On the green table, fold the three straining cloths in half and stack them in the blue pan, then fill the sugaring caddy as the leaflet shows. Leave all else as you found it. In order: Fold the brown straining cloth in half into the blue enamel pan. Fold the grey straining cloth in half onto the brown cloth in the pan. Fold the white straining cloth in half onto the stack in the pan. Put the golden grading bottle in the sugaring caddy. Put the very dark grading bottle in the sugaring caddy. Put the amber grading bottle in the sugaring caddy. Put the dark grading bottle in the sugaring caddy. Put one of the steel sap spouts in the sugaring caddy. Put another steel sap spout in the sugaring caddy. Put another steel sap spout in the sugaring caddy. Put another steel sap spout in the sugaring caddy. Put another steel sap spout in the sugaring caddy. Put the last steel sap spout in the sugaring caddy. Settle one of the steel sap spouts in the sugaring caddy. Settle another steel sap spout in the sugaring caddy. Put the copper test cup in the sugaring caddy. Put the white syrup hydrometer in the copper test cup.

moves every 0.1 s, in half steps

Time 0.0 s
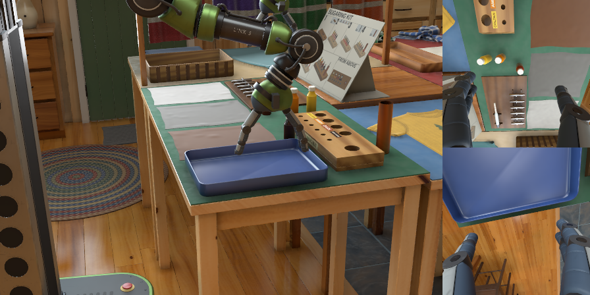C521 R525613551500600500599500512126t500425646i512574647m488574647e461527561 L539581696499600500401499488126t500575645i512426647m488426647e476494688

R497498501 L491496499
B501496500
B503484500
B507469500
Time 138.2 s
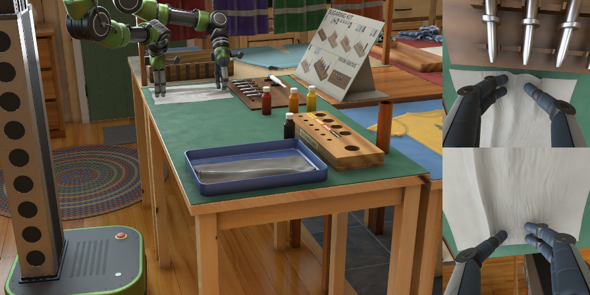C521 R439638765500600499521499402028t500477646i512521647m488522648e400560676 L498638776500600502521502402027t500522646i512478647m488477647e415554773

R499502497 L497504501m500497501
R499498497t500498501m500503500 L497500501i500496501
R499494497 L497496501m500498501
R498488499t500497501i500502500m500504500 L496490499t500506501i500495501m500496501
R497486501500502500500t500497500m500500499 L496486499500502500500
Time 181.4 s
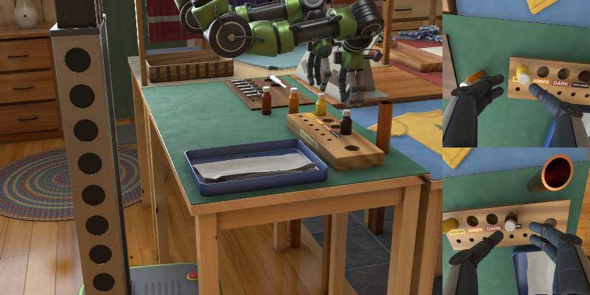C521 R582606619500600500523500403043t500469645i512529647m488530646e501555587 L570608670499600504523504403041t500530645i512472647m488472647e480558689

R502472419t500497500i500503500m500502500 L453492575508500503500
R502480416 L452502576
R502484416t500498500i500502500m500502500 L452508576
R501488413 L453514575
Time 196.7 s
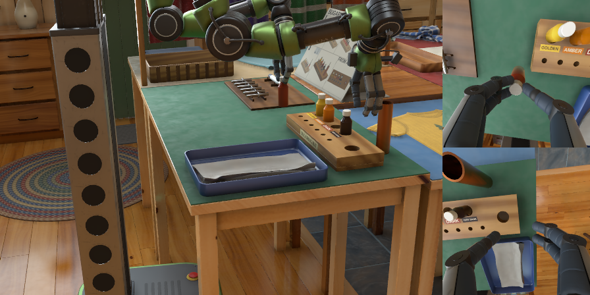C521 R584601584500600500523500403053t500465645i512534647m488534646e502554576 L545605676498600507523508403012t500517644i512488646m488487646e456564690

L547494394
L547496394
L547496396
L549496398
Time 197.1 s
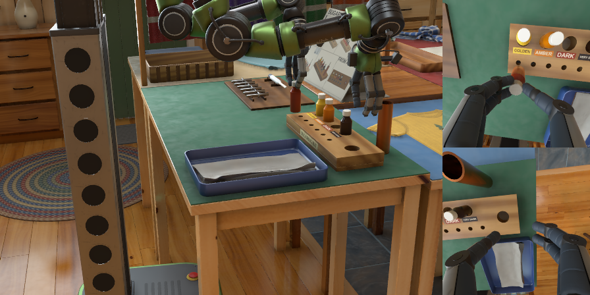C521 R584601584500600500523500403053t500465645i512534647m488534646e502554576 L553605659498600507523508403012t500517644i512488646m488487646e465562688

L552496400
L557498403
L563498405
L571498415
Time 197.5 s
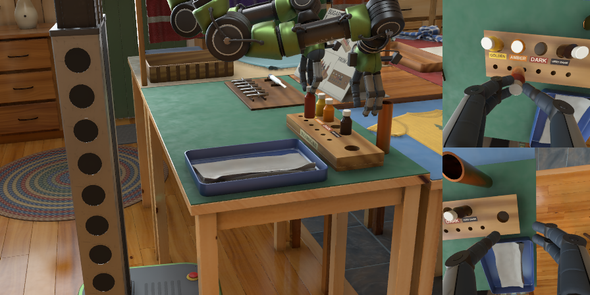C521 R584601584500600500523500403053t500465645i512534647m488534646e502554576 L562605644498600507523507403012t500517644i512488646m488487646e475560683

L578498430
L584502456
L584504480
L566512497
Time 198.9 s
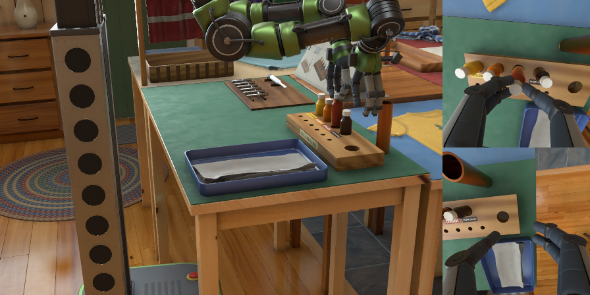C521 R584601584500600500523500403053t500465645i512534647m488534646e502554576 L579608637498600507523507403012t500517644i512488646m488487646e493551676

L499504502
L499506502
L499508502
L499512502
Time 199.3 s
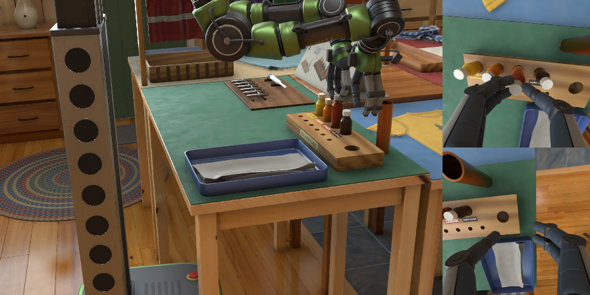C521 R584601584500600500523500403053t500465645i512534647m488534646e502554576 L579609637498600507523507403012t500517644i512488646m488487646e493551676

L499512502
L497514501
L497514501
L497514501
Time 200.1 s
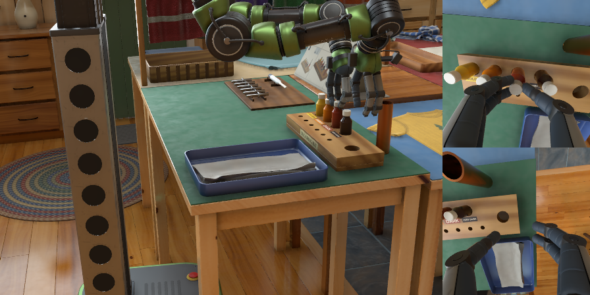C521 R584601584500600500523500403053t500465645i512534647m488534646e502554576 L579614637498600507523507403012t500517644i512488646m488487646e493551676

L496510502
L497506501
L497504501
L497506501
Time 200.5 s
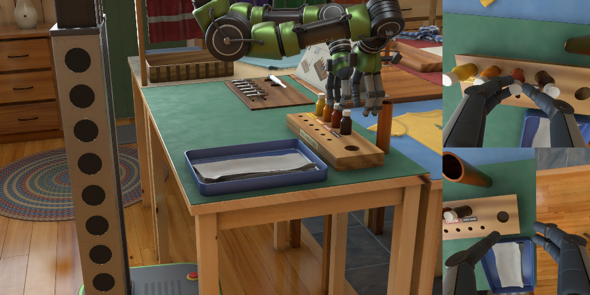C521 R584601584500600500523500403053t500465645i512534647m488534646e502554576 L579616637498600507523507403012t500517644i512488646m488487646e493551676

L499506502
L499508502
hold
L499498502
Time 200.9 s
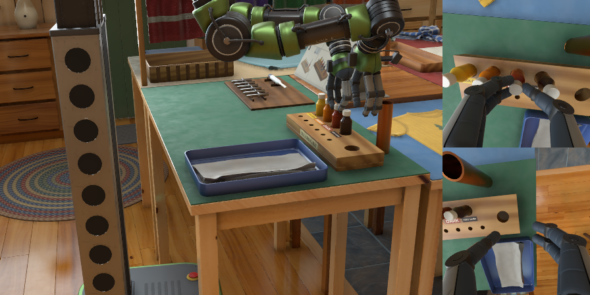C521 R584601584500600500523500403053t500465645i512534647m488534646e502554576 L579616637499600507523507403012t500517644i512488646m488487646e494551676

L496498502
hold
hold
hold
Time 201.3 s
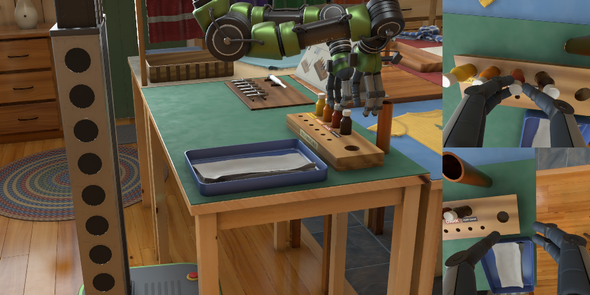C521 R584601584500600500523500403053t500465645i512534647m488534646e502554576 L579616637498600507523507403012t500517644i512488646m488487646e494551676

hold
L496498502t500491497i500507498m500508497
Lt500496499i500503499m500504499
Lt500501500i500499500m500499500
Lt500502500i500498500m500498500
Lt500503500i500497500m500497500
Lt500504500i500496500m500496500
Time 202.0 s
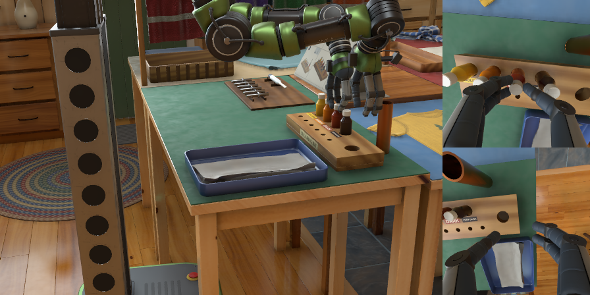C521 R584601584500600500523500403053t500465645i512534647m488534646e502554576 L579616637498600507523507403017t500520645i512486646m488485647e493551676

Lt500506500i500492500m500493500
Lt500504500
L499494502t500501500m500495500
L499474502t500500501i500497500
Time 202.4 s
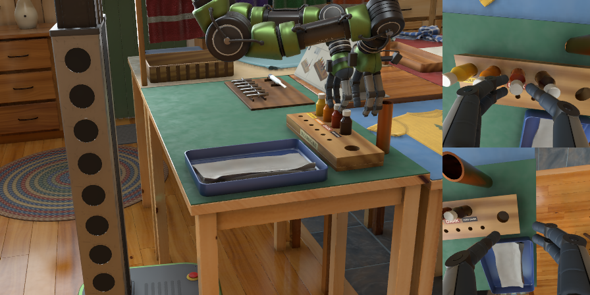C521 R584601584500600500523500403053t500465645i512534647m488534646e502554576 L579616637498600507523507403029t500524645i512479646m488479647e493551676

L494452505
L473440525
L449444550
L428458579502500501500
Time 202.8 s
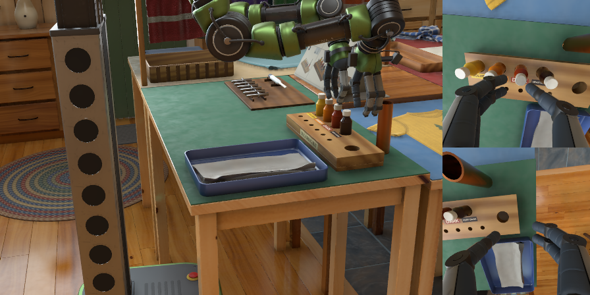C521 R584601584500600500523500403053t500465645i512534647m488534646e502554576 L577609639499600507523507403030t500524646i512477646m488477647e490553678

L418474601503500502500
L417488613506500502500
L421500618508500503500
L427506620508500503500
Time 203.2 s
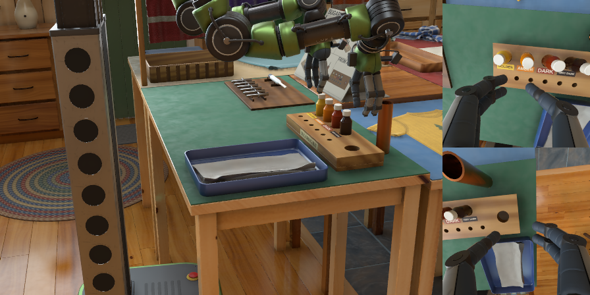C521 R584601584500600500523500403053t500465645i512534647m488534646e502554576 L565606656498600509523509403030t500524646i512477646m488477647e477559685

L430508622508500503500
L434510624509500504500
L435512625511500502500
L437514627511500502500
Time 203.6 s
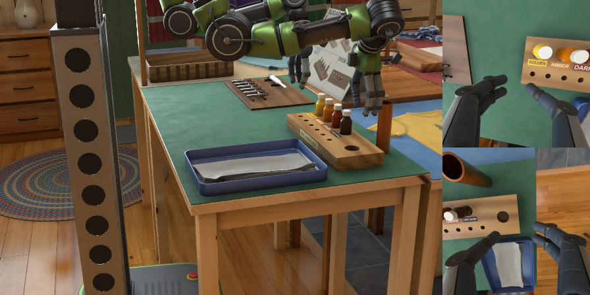C521 R584601584500600500523500403053t500465645i512534647m488534646e502554576 L555607675497599513523513404030t500524646i512477646m488477647e467562689

L438514625511500502500
L440516626
L441516624508500503500
L441520627508500503500
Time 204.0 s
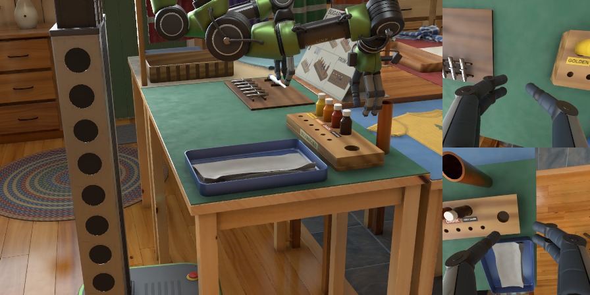C521 R584601584500600500523500403053t500465645i512534647m488534646e502554576 L546610694496599517523517404030t500524646i512477646m488477647e459563692

L443520628511500502500
L442526630
L442528630509500501500
L444534627508500503500
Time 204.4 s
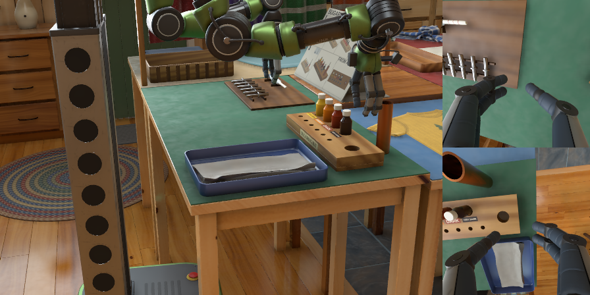C521 R584601584500600500523500403053t500465645i512534647m488534646e502554576 L538614714495598521523521405030t500524646i512477646m488477647e454564693

L448540622508500503500
L457546609508500503500
L465548590
L475548565
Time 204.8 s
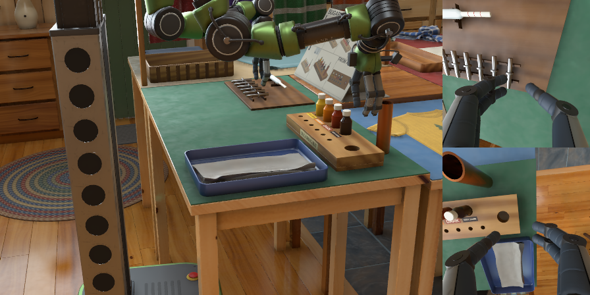C521 R584601584500600500523500403053t500465645i512534647m488534646e502554576 L531620732494597524522525406030t500524646i512477646m488477647e454564694

L483544542
L491532520
hold
hold
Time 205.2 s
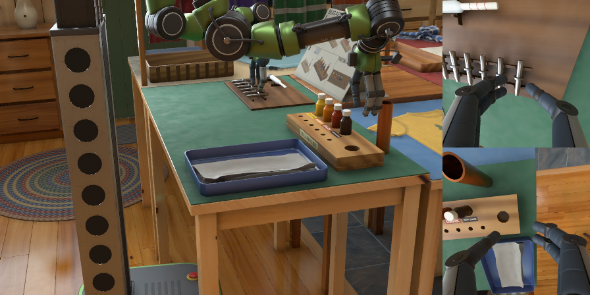C521 R584601584500600500523500403053t500465645i512534647m488534646e502554576 L529626737494597525522525406030t500524646i512477646m488477647e455564695

hold
hold
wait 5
L499504502
L499508502498500499500t500499500m500501500
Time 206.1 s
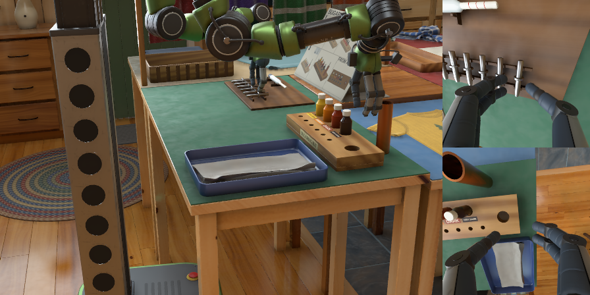C521 R584601584500600500523500403053t500465645i512534647m488534646e502554576 L529627737494597525522526406030t500524646i512477646m488477647e455564695

L499516502497500498500i500501500
L499520502494500498500i500499500
L497526501494500498500t500496499i500502500m500503500
L497526501494502498500t500499500i500501500m500501500
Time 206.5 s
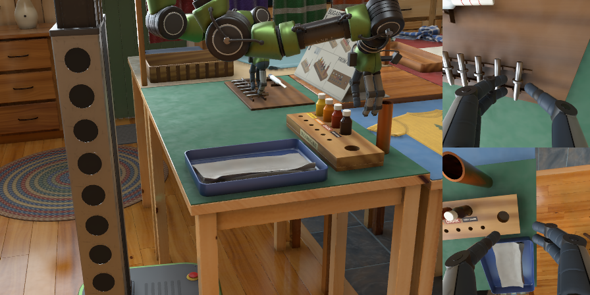C521 R584601584500600500523500403053t500465645i512534647m488534646e502554576 L529630737495597522523523405026t500522645i512478646m488479647e455564695

L497526501
L497522501i500501500
L499518502498500499500
L497514501
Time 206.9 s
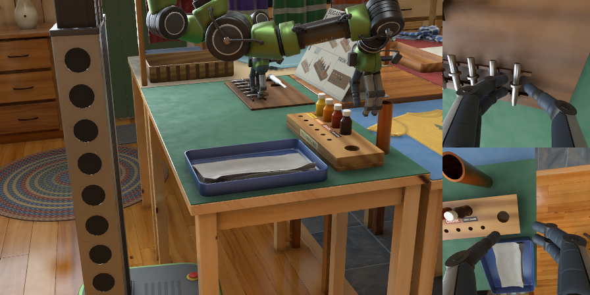C521 R584601584500600500523500403053t500465645i512534647m488534646e502554576 L529634737495598521522521405026t500522646i512479646m488479647e456563696

hold
hold
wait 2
L500500500t500498500m500501500
Lt500494498i500504499m500504499
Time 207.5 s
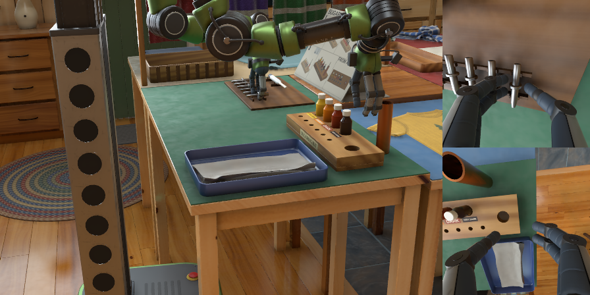C521 R584601584500600500523500403053t500465645i512534647m488534646e502554576 L529634738495598520522521405025t500521646i512479646m488480647e456563696

Lt500495500i500504500m500505500
Lt500496500m500505500
L498500499t500497501i500503501m500504501
Lt500496500i500504500m500505500
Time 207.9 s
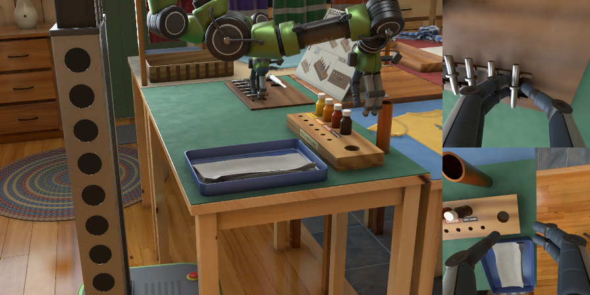C521 R584601584500600500523500403053t500465645i512534647m488534646e502554576 L529635738495598520522521405015t500516646i512483647m488484647e456563696

Lt500495500i500504500m500505500
Lt500498499i500501499m500502499
Lt500493497i500505498m500506497
Lt500487494i500510496m500511495
Lt500485493i500512496m500514495
Li500512496m500513495
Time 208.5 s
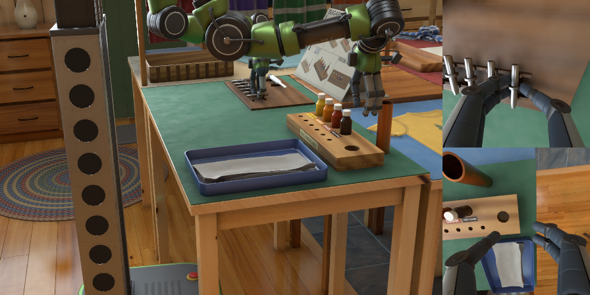C521 R584601584500600500523500403053t500465645i512534647m488534646e502554576 L529635737495598520522521405011t500513645i512485646m488486647e456563696

hold
Lm500513495
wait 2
L501478496499500497500
L500456490500502493500
L504438473498508482500
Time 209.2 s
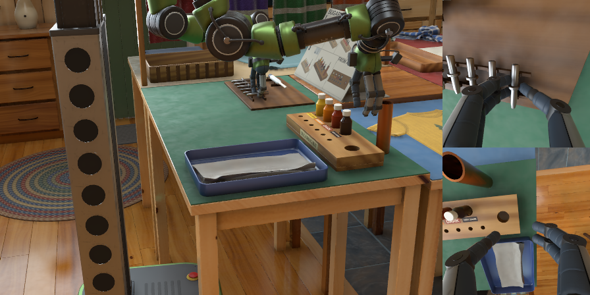C521 R584601584500600500523500403053t500465645i512534647m488534646e502554576 L529632737496598520522521405011t500513644i512485646m488486647e455564695

L505430455493514471500
L510436436492518463500
L512442423491520457500
L515452411492520455500
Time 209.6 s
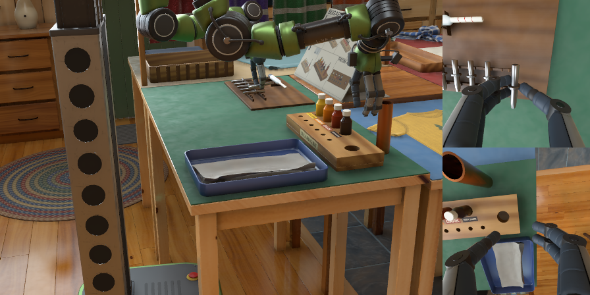C521 R584600584500600500523500403053t500465645i512534647m488534646e502554576 L531623729514598517517514403011t500513644i512485646m488486647e447564690

L520458400492520455500
L523464392492520455500
L525468386491520457500
L526472382489522456500
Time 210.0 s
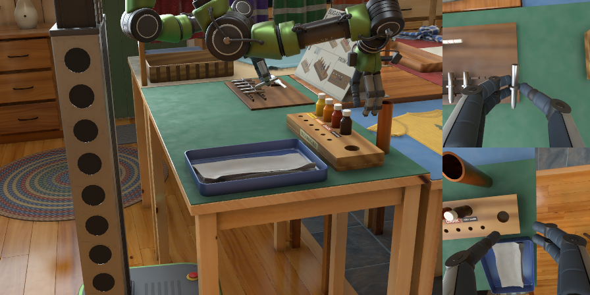C521 R584601584500600500523500403053t500465645i512534647m488534646e502554576 L535617713538592510509507401011t500513644i512485646m488486647e436563684

L527476380490522454500
L529480381490522454500
L529484381490520454500
L527486383490520454500
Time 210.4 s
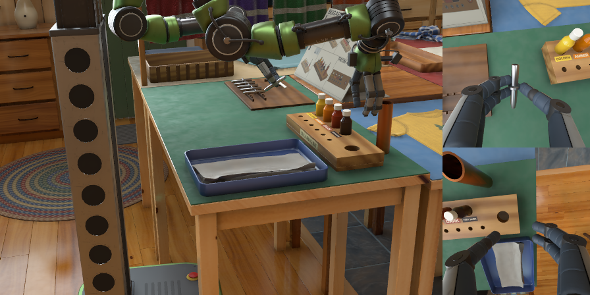C521 R584601584500600500523500403053t500465645i512534647m488534646e502554576 L540613694559581500499501400011t500513644i512485646m488486647e427561683

L527490383490520454500
L527492383490520454500
L529494384489522456500
L530494382490522454500
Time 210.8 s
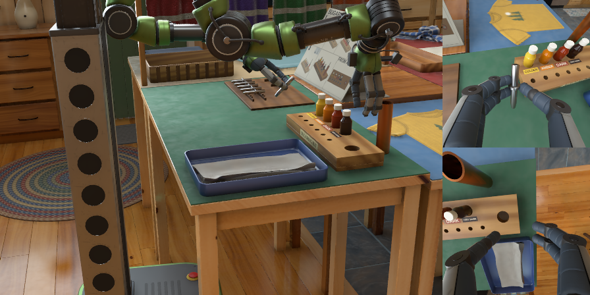C521 R584601584500600500523500403053t500465645i512534647m488534646e502554576 L545611676575565489488497401011t500513644i512485646m488486647e421560686

L533494382490522454500
L534496380490520454500
L535498379492520455500
L535500379491520457500
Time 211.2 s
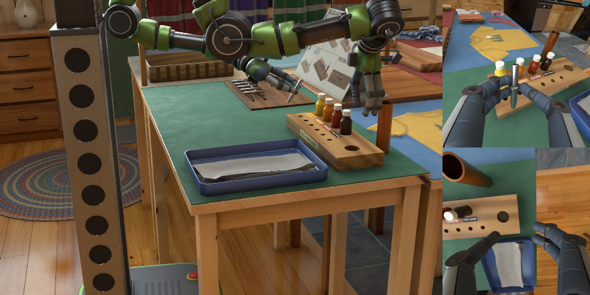C521 R584601584500600500523500403053t500465645i512534647m488534646e502554576 L551610657587545478477497403011t500513644i512485646m488486647e424561692

L538502375491522457500
L544506370492520458500
L548508363493520461500
L552514361492518463500
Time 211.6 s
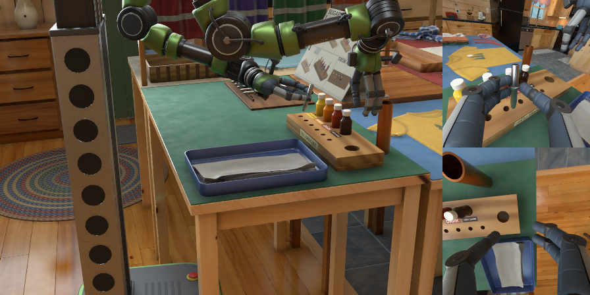C521 R584601584500600500523500403053t500465645i512534647m488534646e502554576 L557610637591523467466499406011t500513644i512485646m488486647e436563694

L553518364492518465500
L547522379493516468500t500487495i500512495m500514494
L540524399495514472500
L528530427496510478500
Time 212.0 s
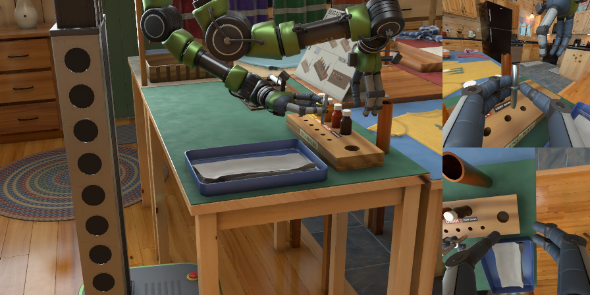C521 R584601584500600500523500403053t500465645i512534647m488534646e502554576 L564613620591508459459501409011t500513645i512485646m488486646e455564687

L519534452497508483500
L508530474
L504522488
hold
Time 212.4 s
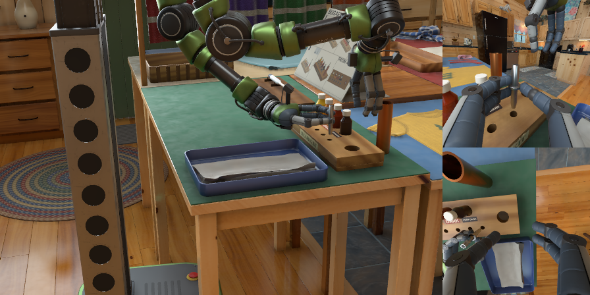C521 R584601584500600500523500403053t500465645i512534647m488534646e502554576 L567618611589499455455503411011t500514645i512485646m488486646e466562681

L500506500
hold
hold
hold
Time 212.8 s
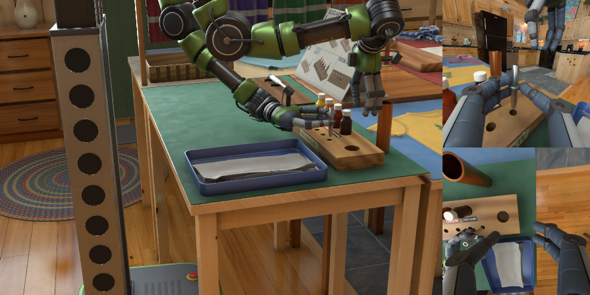C521 R584601584500600500523500403053t500465645i512534647m488534646e502554576 L568619611589499455455504411011t500514645i512485646m488486646e468561680

hold
L497500501
L497502501
L497506501
L497508501
L499510502
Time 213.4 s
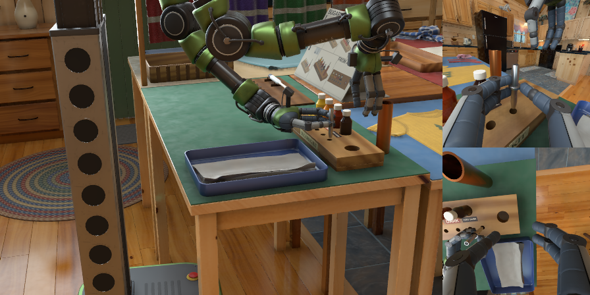C521 R584601584500600500523500403053t500465645i512534647m488534646e502554576 L568620611589499455455504411011t500514645i512485646m488486646e469561680

L499512502
L498514503
L496514502
L497512501
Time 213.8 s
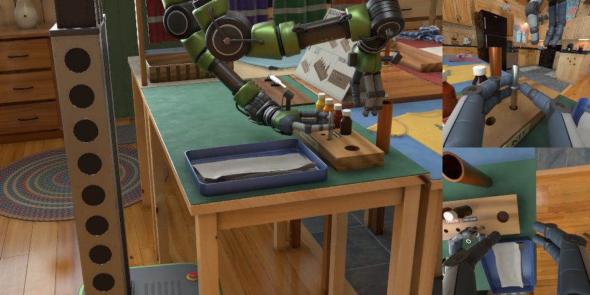C521 R584601584500600500523500403053t500465645i512534647m488534646e502554576 L568622611589499455455504411011t500514645i512485646m488486646e471560679

L497512501
L497512501
L497510501
hold
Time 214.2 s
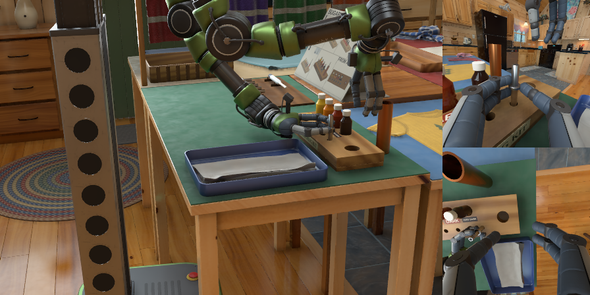C521 R584601584500600500523500403053t500465645i512534647m488534646e502554576 L567624611589499455455504411011t500514645i512485646m488486646e474559677

hold
hold
hold
L499502502
L499504502
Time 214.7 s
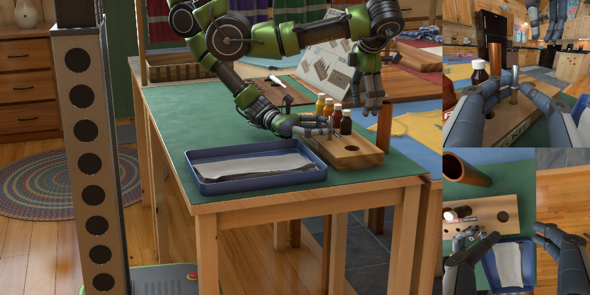C521 R584601584500600500523500403053t500465645i512534647m488534646e502554576 L567625611589499455455504411011t500514645i512485646m488486646e475559677

hold
Lt500490496i500509497m500510496
Lt500497499i500503499m500503499
Lt500501500i500499500m500499500
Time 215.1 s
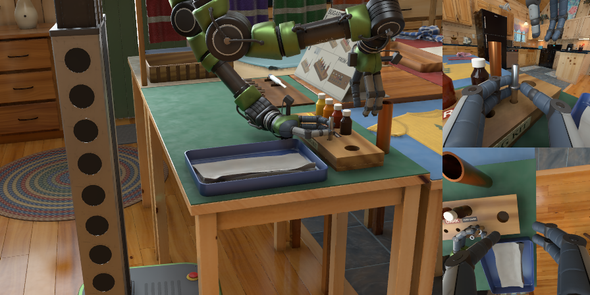C521 R584601584500600500523500403053t500465645i512534647m488534646e502554576 L568626611589499455455504411012t500514645i512485646m488486646e477558676

Lt500502500i500498500m500498500
Lt500503500i500497500m500497500
Lt500504500i500496500m500496500
Lt500505500i500495500m500495500
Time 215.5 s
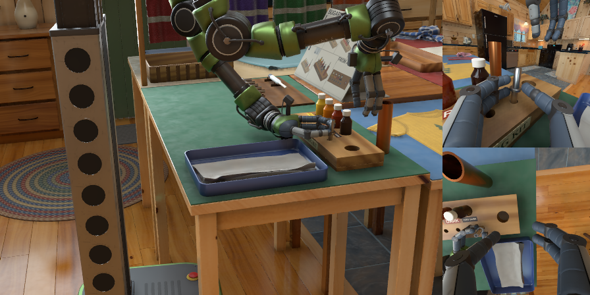C521 R584601584500600500523500403053t500465645i512534647m488534646e502554576 L568626611589499455455504411018t500518645i512482646m488483646e477558676

Lt500504500i500497500m500496500
Lt500503500
hold
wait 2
L499496504
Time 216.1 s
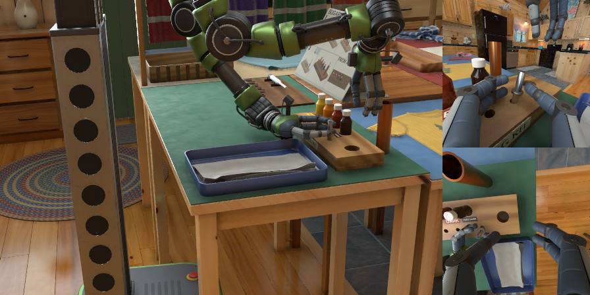C521 R584601584500600500523500403053t500465645i512534647m488534646e502554576 L568626611589499455455504411026t500522645i512479646m488479647e477558676

L502494508
L502494511
L504494512
L502494511
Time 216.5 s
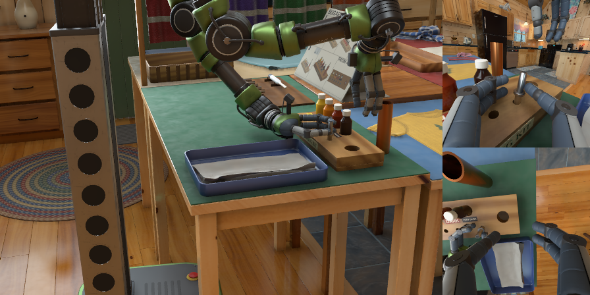C521 R584601584500600500523500403053t500465645i512534647m488534646e502554576 L568625612589499455455504411026t500522645i512479646m488479647e476559677

L503496509
hold
hold
L496496499
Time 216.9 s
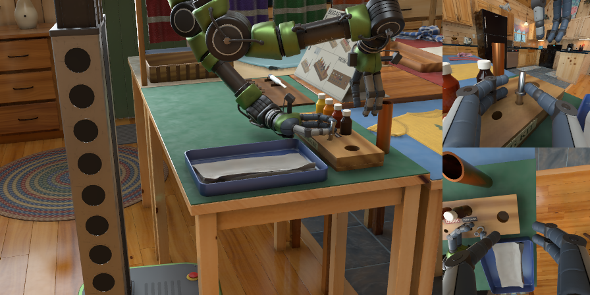C521 R584601584500600500523500403053t500465645i512534647m488534646e502554576 L569625613589499455455504411026t500522645i512479646m488479647e476559677

L494494498
L487490498
L479484502
L469478510
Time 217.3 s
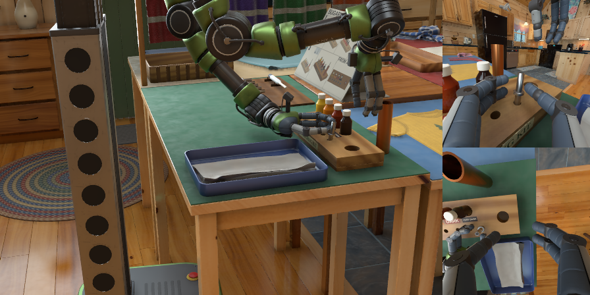C521 R584601584500600500523500403053t500465645i512534647m488534646e502554576 L567624613589499455455504411026t500522645i512479646m488479647e473560679

L463474515
L468478514
hold
hold
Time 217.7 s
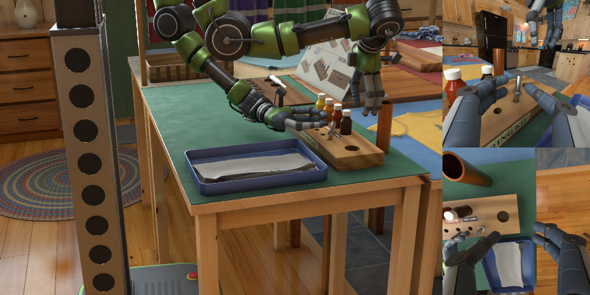C521 R584600584500600500523500403053t500465645i512534647m488534646e502554576 L563621615589499455455504411026t500522645i512479646m488479647e463562683

hold
hold
hold
L486486520501496506500
